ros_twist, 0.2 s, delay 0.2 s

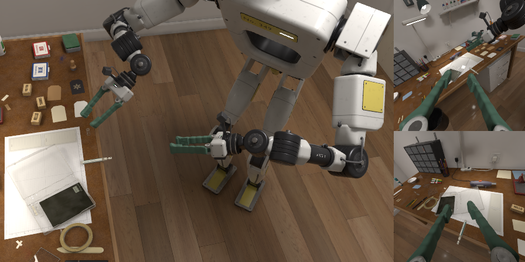R 658 -386 223, 83 -26 -49, -30 -95 -1, 42. L 638 -54 297, 32 -89 -34, -88 -15 -45, 42. Camera 1369 333 1386, -58 -26 -77, -50 86 9

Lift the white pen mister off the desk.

right_twist: {linear: {x: -0.022, y: -0.008, z: -0.024}, angular: {x: 0.04, y: 0.07, z: -0.19}}
right_gripper: {position: 0.042}
left_twist: {linear: {x: 0.014, y: -0.049, z: -0.001}, angular: {x: 0.02, y: 0.03, z: -0.09}}
left_gripper: {position: 0.042}
